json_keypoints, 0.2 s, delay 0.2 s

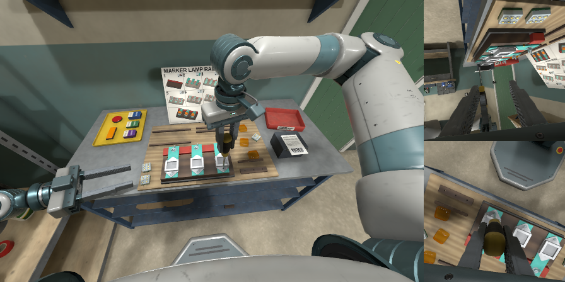R 414 -84 215, 1 -2 -100, -26 97 -3, 29. L 374 239 155, 33 -91 -26, 94 34 0, 54. Base. Camera 131 -7 573, 65 -7 -75, -11 -99 0
{"right": {"points": [413.0, -81.1, 334.7, 420.1, -107.7, 215.4, 407.4, -60.5, 214.1]}, "left": {"points": [334.0, 347.5, 186.5, 408.6, 251.4, 155.1, 338.8, 225.9, 155.4]}, "base": [0.0, 0.0, 0.000]}

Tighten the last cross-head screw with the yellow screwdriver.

{"right": {"points": [410.5, -84.7, 335.4, 431.4, -94.8, 215.9, 394.8, -77.7, 214.9]}, "left": {"points": [333.8, 347.5, 186.6, 408.4, 251.4, 155.2, 338.6, 225.9, 155.5]}}
